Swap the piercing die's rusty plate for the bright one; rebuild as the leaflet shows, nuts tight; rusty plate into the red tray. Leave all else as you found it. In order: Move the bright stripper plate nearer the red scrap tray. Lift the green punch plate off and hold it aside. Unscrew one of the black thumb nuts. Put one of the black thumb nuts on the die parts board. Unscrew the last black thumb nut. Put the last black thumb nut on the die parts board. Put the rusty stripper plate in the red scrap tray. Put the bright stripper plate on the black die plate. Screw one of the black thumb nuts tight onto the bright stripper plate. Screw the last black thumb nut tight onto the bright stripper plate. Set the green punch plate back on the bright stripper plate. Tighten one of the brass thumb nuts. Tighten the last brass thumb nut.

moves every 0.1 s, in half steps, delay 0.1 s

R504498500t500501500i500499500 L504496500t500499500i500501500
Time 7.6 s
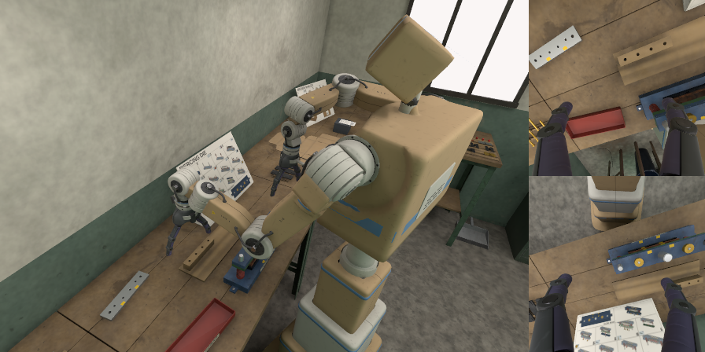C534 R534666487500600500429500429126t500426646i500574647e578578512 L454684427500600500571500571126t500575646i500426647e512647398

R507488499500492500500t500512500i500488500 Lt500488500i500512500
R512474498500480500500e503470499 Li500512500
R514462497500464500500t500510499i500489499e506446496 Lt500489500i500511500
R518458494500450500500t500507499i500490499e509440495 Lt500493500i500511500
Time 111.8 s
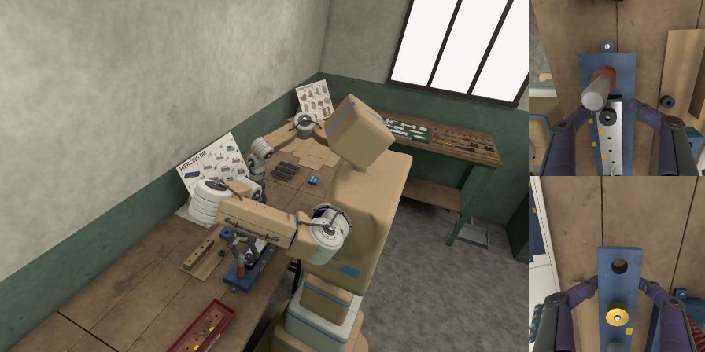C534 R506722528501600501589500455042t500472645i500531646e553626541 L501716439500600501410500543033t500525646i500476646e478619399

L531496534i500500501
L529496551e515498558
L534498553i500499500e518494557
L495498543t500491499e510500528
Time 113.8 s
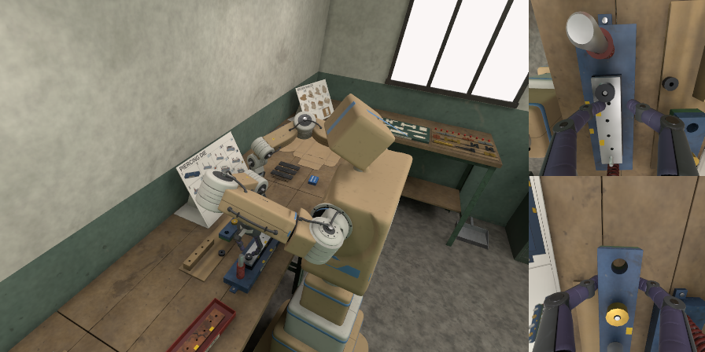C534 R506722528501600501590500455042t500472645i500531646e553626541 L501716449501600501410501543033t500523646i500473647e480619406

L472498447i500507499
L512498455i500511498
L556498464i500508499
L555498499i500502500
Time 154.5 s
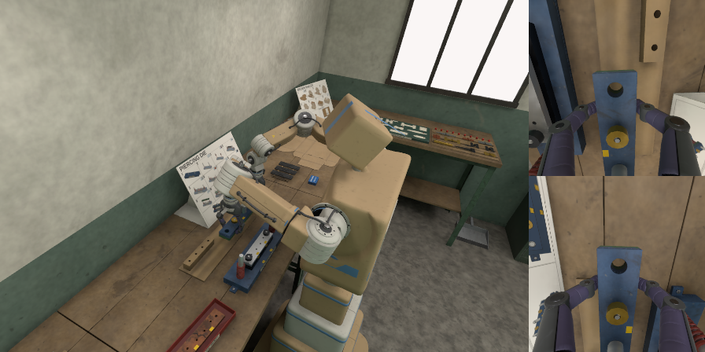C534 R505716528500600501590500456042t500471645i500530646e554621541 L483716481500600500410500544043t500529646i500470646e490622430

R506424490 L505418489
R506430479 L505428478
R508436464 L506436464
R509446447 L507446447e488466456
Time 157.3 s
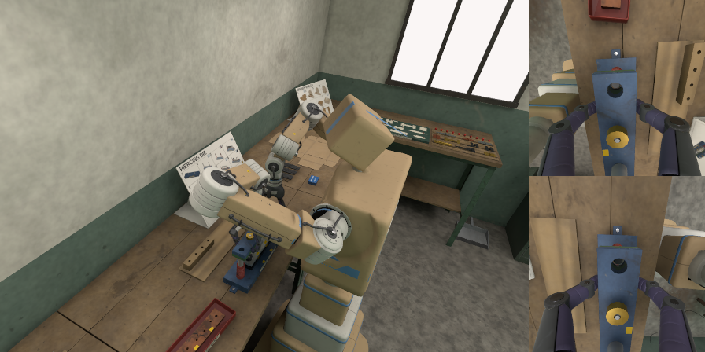C534 R522698485502600500590499456042t500471645i500530646e553609525 L500698437501600500410501544043t500529646i500470646e482607391

R504498502 L503498499
R504498502e497504497 L504498500
R506500502e496508498 L504500500
R506500502e498504499 L503500499500500500500
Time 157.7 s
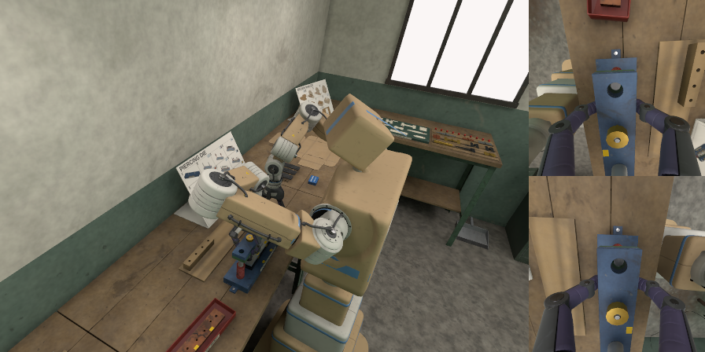C534 R522701485502600500590499456042t500471645i500530646e552611525 L500700437501600500410501544043t500529646i500470646e481608392

Re499500497
Rt500542478i500443463e502496496
Le501498503
Le501498503
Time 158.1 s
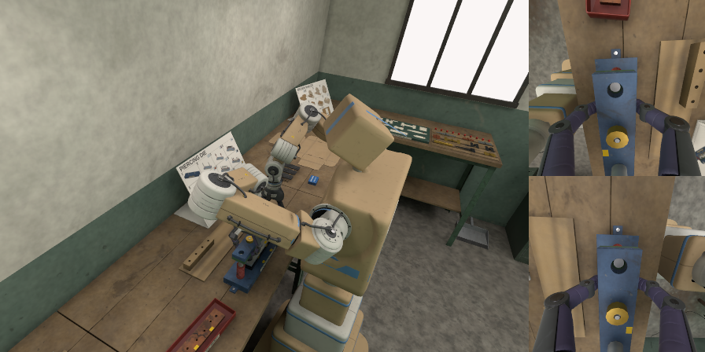C534 R522702484502600500590499456042t500471645i500530646e552611525 L500701437501600500410501544043t500529646i500470646e481609392

R504488502 Le501496503
R504488502 Le501496503
R504492502 L504492500e501500503
R504502502 L504502500e500506506
R504512502 L504510500e497512507
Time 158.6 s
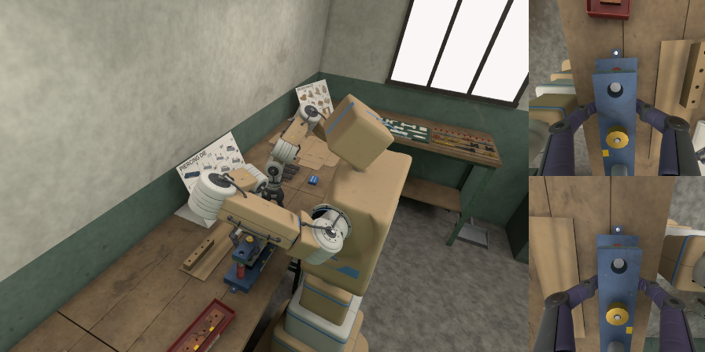C534 R522703484502600500590499456042t500471645i500530646e551612525 L500703437501600500410501544043t500529646i500470646e481610393

R504516502 L503516499e495518507
R504512502 L503514499e496516505
R504506502 L505508498e498510504
R504500502 L505500498e500506504
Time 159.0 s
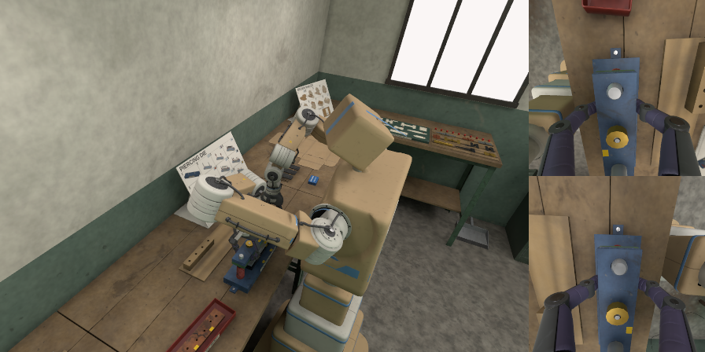C534 R522708485502600500590499456042t500472645i500531646e550615524 L500708437501600500410501544043t500529646i500470646e479614395

R504500502 L504498500e499506502
R504500502 L503500499e501506503
R504500502 L503500499e501506503
R504496502 L503496499e500506500
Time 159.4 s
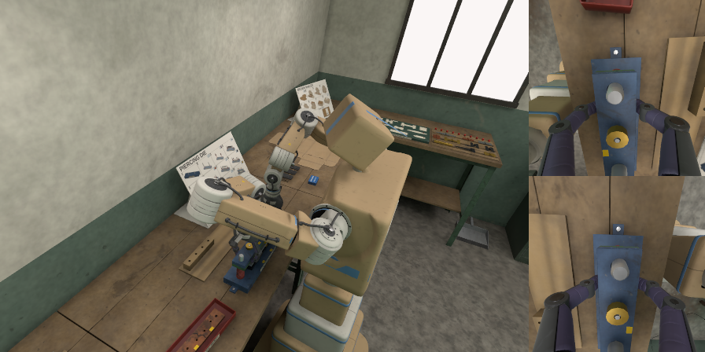C534 R522711484502600500590499456042t500472645i500531646e550617524 L500710437501600500410501544043t500529646i500470646e479615395

Le499502502
Le501500503
Le501498503
Le501498503
Le501498503
Le501498503
R506504502t500525491i500463485 L504504500t500475491i500536486e501498503
Rt500502500i500496500 Lt500498500i500504500
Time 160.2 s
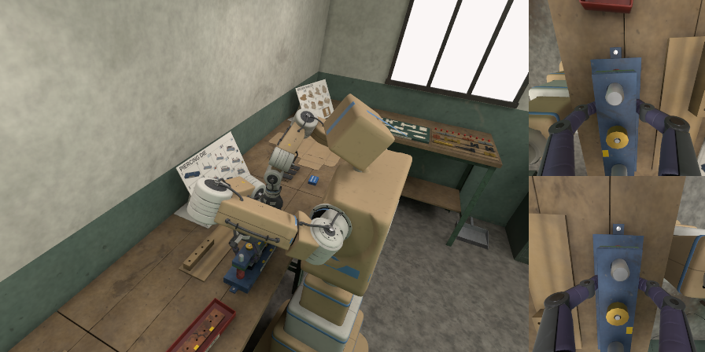C534 R522711484501600500590499456042t500472645i500531646e549617524 L500711437501600500410501544043t500529645i500470646e479615395

Rt500498500i500502500 Lt500502500i500499500
R504502502t500496500i500504500 L503502499t500504500i500496500
Rt500492500i500507500 Lt500507500i500493500
R504498500498500499500t500491500i500507500 Lt500508500i500492500
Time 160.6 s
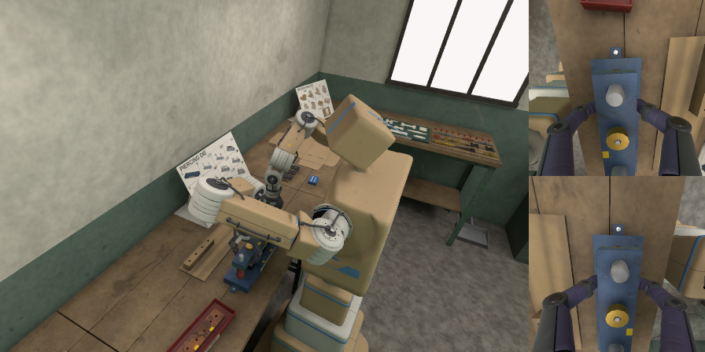C534 R522712485502600500590499456052t500466645i500535646e549617524 L500711437501600500410501544052t500534646i500466646e479615395

Rt500494500i500504500 Lt500505500i500495500
Rt500498500i500501500
R504488502 L504488500
R504470502499498502500 L503468499500498500500
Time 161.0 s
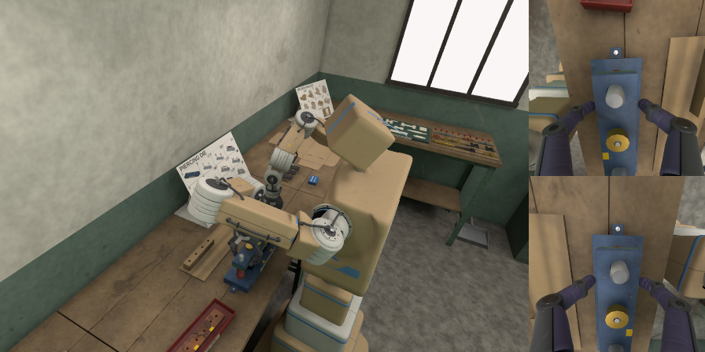C534 R523711485502600500590498456062t500461645i500539646e550617525 L500711437501600500410501544062t500539646i500461646e479615395

R505454504497490503500e514464508 L501452498500490500500
R510448508497478503500e518460514 L500446494499478502500
R511446509497470503500e520460515 L499446493499470502500
R509450504497464503500 L499450497499466502500
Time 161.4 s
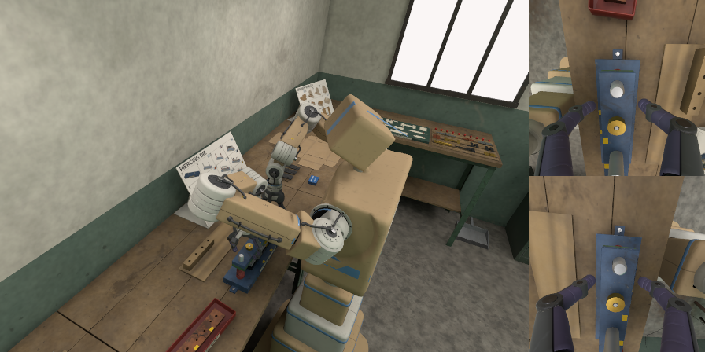C534 R523702486500600498594499466061t500461645i500539646e553609528 L499702436500600500406500533062t500539646i500461646e481608391

R502458494497464503500 L499458508500464500500
R498470480498464504500 L501470524500462500500
R491486470498464504500 L509486532500462500500
R487504469498466504500 L517506533500466500500
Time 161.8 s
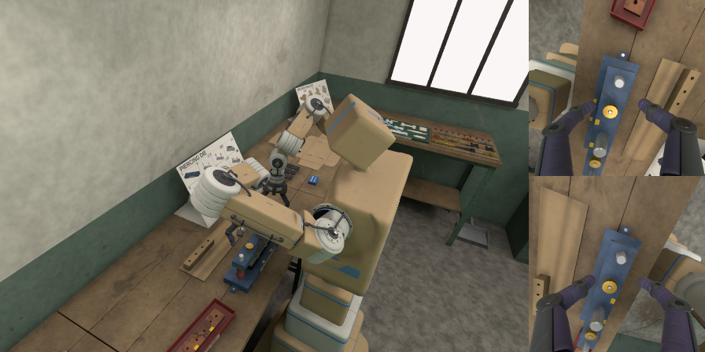C534 R523695482498600496600502496061t500461645i500539646e555604526 L499694440500600500400500503062t500539646i500461646e483605392

R487518473497470503500 L522518526499470502500
R490524483497476503500 L521522517499478502500
R493520491498486504500 L518518509500486500500
R497508497498494504500 L512508503
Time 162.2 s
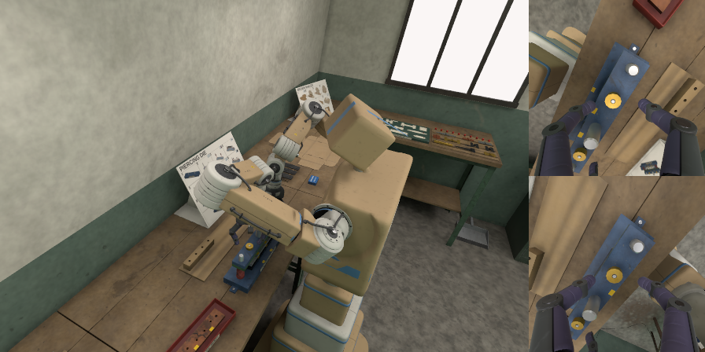C534 R520699478498600494599503513061t500461645i500539646e553607522 L502699444500600500401500487062t500539646i500461646e483607400

R503500499
hold
hold
hold
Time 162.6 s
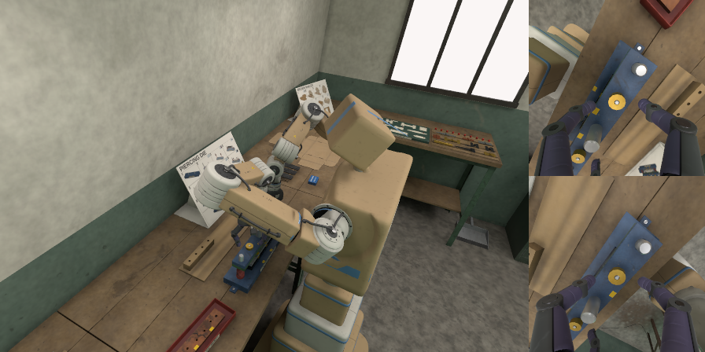C534 R520700478497600493599504514061t500461645i500539646e553607522 L503699444500600500401500486062t500539646i500461646e483607400

L502498501
R500498500
L503498503
hold
hold
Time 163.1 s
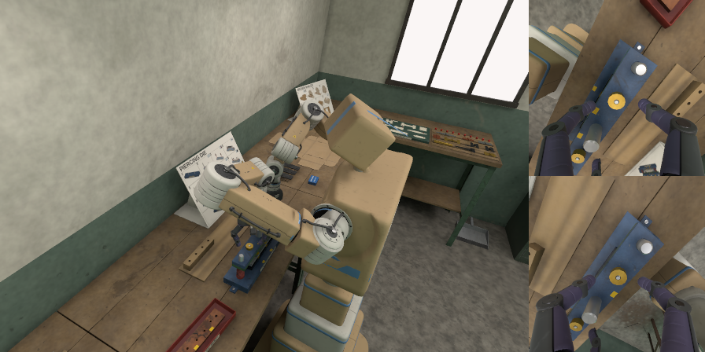C534 R519700478497600493599504514061t500461645i500539646e553607522 L503700444500600500401500486062t500539646i500461646e482608400

hold
R504496502t500511500i500489500 L503498499t500489500i500511500
R506496502t500512500i500488500 L503498497t500488500i500512500
R506498502t500511500i500489500 Lt500489500i500512500
R504500502t500510498i500484496 L503500499t500490498i500515497
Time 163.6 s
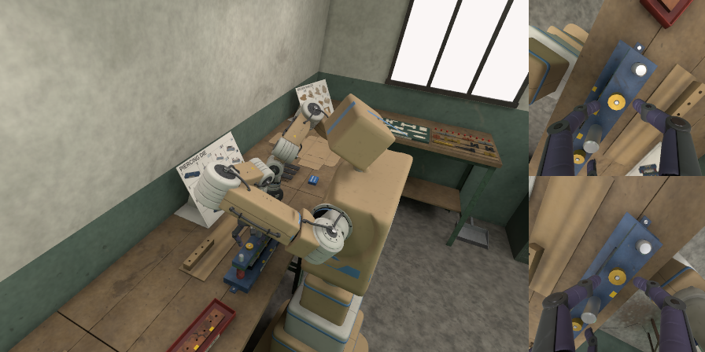C534 R519700478497600493599504514040t500472646i500529647e553607522 L503700444500600500401500486041t500528646i500471646e482608400

R502502501t500502500i500497500 L502502501t500498500i500503500
R502506501t500512497i500483495 L504504502t500488497i500517495
R502508501t500498502i500504502 L504506502t500502501i500496501
R504508502t500497501 L504508502
